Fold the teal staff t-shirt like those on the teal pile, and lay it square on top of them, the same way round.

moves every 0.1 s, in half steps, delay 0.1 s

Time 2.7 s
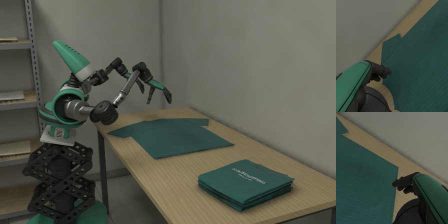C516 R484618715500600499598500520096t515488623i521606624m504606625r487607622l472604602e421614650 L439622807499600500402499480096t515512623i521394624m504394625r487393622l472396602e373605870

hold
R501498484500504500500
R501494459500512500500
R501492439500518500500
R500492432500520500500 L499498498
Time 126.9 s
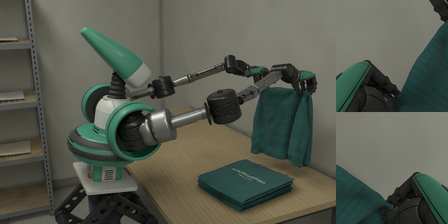C516 R639583595543585530563447557001t521535623i521553627m504549626r488547622l473549610e542574511 L610583636543585530415550481002t511467624i521450625m502449627r488452622l473451610e492583643

hold
L497496500
hold
hold
hold
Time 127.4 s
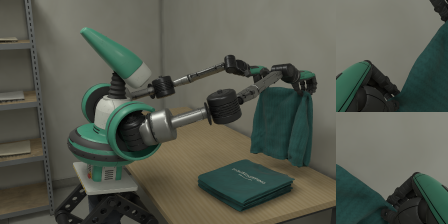C516 R639583595543585530563447557001t521535623i521553627m504549626r488547622l473549610e542574511 L610583636543585530415550481002t511467624i521450625m502449627r488452622l473451610e492583643

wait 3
R496508498 L496510498
R494518495 L494520495
R492526493 L492526493
R491524492498500501500 L491524495
R488524491 L489524493
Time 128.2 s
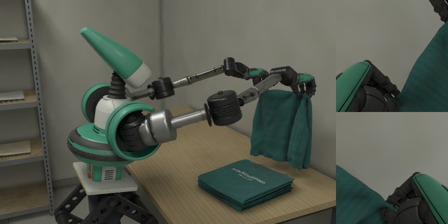C516 R638587594544585530563447557001t521535623i521553627m504549626r488547622l473549610e542575507 L609587635543585530415550481002t511467624i521450625m502449627r488452622l473451610e491586646

R488524491 L488524491498500501500
R488526491501500502500 L488526491
R489526489500500503500 L488526491
R485526487 L484526489500502503500e495508516
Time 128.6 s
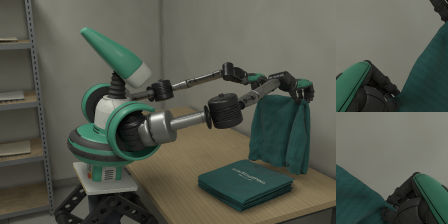C516 R635591592543585530564448557001t521535623i521553627m504549626r488547622l473549610e542576504 L607592634543585530415549480002t511467624i521450625m502449627r488452622l473451610e490588648

R482526486498500501500 L481526489e492508519
R479528486 L479526486498500501500e491512517
R475524484500500503500 L476526483498500501500
R472528481498500504500 L472528481498500504500
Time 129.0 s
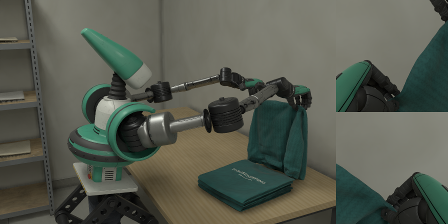C516 R632598589542586529564449557001t521535623i521553627m504549626r488547622l473549610e541577497 L603599631542586529415548481002t511467624i521450625m502449627r488452622l473451610e488592653

R471530479 L470530481
R468530479497500502500 L470530481497500502500
R467532477 L468530479
R467532477498500504500 L466532479498500504500
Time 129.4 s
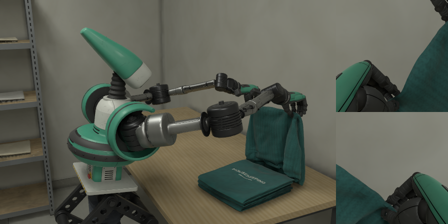C516 R625604585540587528565452558001t521535623i521553627m504549626r488547622l473549610e539579489 L597605627541587527414546480002t511467624i521450625m502449627r488452622l473451610e486595656

R466536476498500504500e487504467 L464534477
R466536476498500504500 L466536476498500504500
R464538477497500502500 L466538476e491514512
R464538477497500502500 L464538477498500504500e491512512
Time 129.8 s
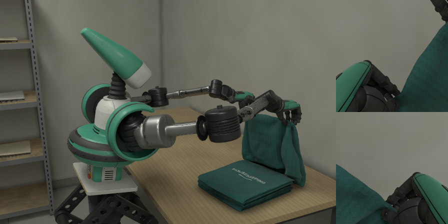C516 R618612580538588527566454559001t521535623i521553627m504549626r488547622l473549610e536581482 L590613622539588526413544480002t511467624i521450625m502449627r488452622l473451610e484599658

R463540475498500504500 L463540475496500505500e492516509
R464540473496500505500 L463540475e492518509
R465540474496500505500 L465536474497500502500
R463542475 L463540475498500504500
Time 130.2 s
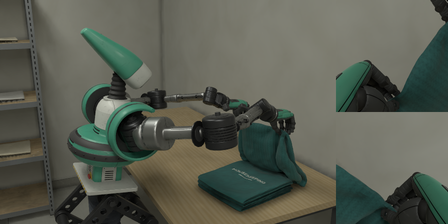C516 R611620575536590525568456559001t521535623i521553627m504549626r488547622l473549610e533585475 L582621617537590525412542479002t511467624i521450625m502449627r488452622l473451610e483603660

R463540475498500504500 L463540475496500505500
R462540474498500504500 L462540474
R462540474498500504500 L462538474498500504500
R462538474497500502500 L462536474498500504500
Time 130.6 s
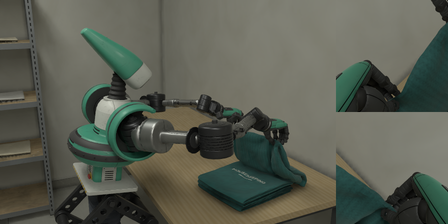C516 R603629570534591524569459560001t521535623i521553627m504549626r488547622l473549610e528589468 L574629612535591523411540478002t511467624i521450625m502449627r488452622l473451610e481607661

R465536474497500502500 L463536475498500504500
R466536476498500504500 L466536476e497512500
R464534477498498504500 L467534477498498504500
R466532479 L467532477
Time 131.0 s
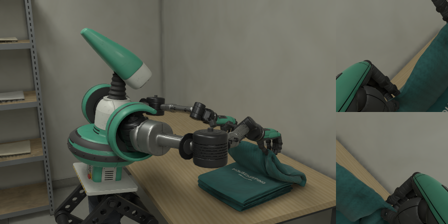C516 R595636564532592522570461560001t521535623i521553627m504549626r488547622l473549610e524592463 L567637607533592522410537478002t511467624i521450625m502449627r488452622l473451610e481611661

R467532477497500502500 L467530477498500504500
R470530478 L468530479
R471528479498500504500 L468528479
R472528481 L471528479498500501500
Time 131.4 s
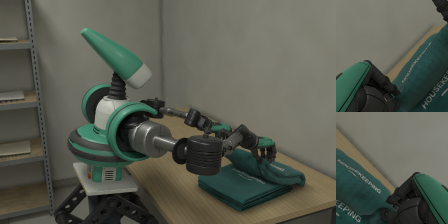C516 R589643560531593521570463561001t521535624i521553627m504549626r488547622l473549610e519595459 L560644602531593522409535477002t511467624i521450625m502449627r488452622l473451610e480614660

R472526481 L472526481497500502500
R474526482 L474524482
R475524484498500501500 L475522484e499508496
R478522484 L478520484e502506496
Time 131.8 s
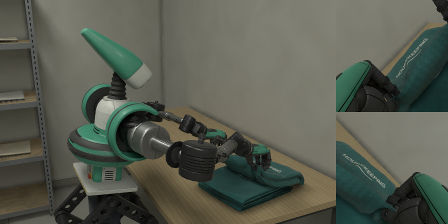C516 R583649556530593521570464561001t521535624i521553627m504549626r488547622l473549610e515597455 L555649598530593520409534477002t511467624i521450625m502449627r488452622l473451610e480618660

R478520484 L478520484e501508494
R479520486498500501500 L479520486500500503500
R480516488 L480516488
R482518486500500503500 L480518488
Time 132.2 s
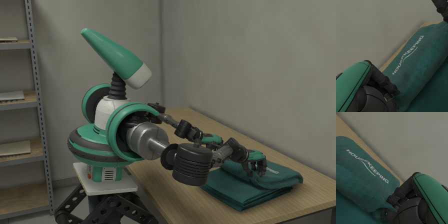C516 R579653553529594520571465562001t521535624i521553627m504549626r488547622l473549610e512598453 L550653595529594520409533477002t511467624i521450625m502449627r488452622l473451610e480619658

R482516486 L482516486
R482516486 L482516486498500501500
R483514488 L483514488
R488510494 L488508494
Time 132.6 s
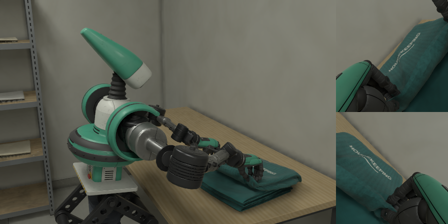C516 R575656550528594520571466562001t521535624i521553627m504549626r488547622l473549610e508599451 L547657592528594520408533476002t511467624i521450625m502449627r488452622l473451610e480622657

hold
L500500500
hold
hold
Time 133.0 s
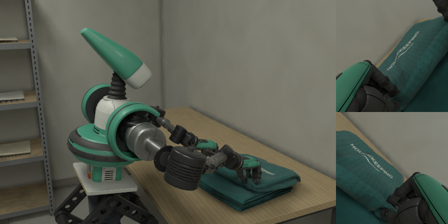C516 R574657550528594520571466562001t521535624i521553627m504549626r488547622l473549610e508599451 L546658592528594520408533476002t511467624i521450625m502449627r488452622l473451610e480622657

hold
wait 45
R496502495 L495502496
R492506493 L491506495
R488510491 L488508491
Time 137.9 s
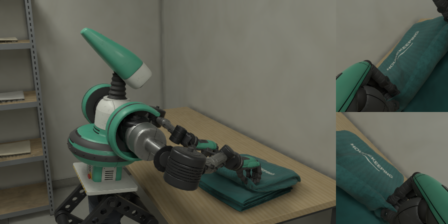C516 R574658549528594520571466562001t521535624i521553627m504549626r488547622l473549610e508599451 L545658592528594520408533476002t511467624i521450625m502449627r488452622l473451610e480622657

R485512491 L485510491
R484514489 L483514488
R483516488498500501500 L481516489
R482518486 L483516488e502504496
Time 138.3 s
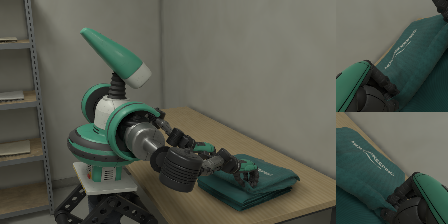C516 R570661547528594519571466562001t521535624i521553627m504549626r488547622l473549610e504599449 L542661589528594520408533476002t511467624i521450625m502449627r488452622l473451610e479625656

R483518488 L483518488
R484518489 L484516489
R487516490 L485516491
R490514490e484512495 L489512493
